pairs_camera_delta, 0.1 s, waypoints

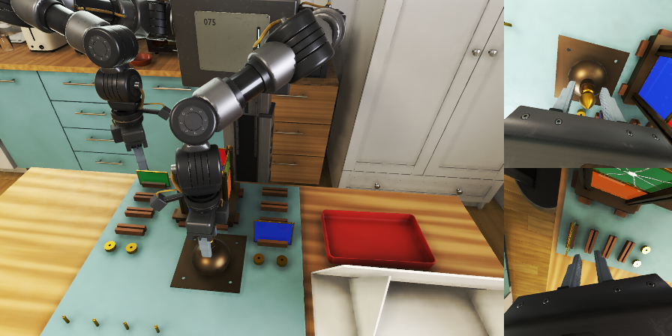R -287 -17 768, -1 78 62, 42 57 -71, 25. L -93 159 644, -1 78 63, 9 -63 77, 46. Base. Camera 610, 1 -78 -63

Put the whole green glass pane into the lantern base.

R: position x=+0 y=-11 z=+15 rotation rx=+0.2 ry=+10.3 rz=+8.8 grip=-1 | L: position x=+0 y=+0 z=+0 rotation rx=-0.1 ry=+0.3 rz=+0.1 | base forward=+0 left=+0 turn_left=+0.1
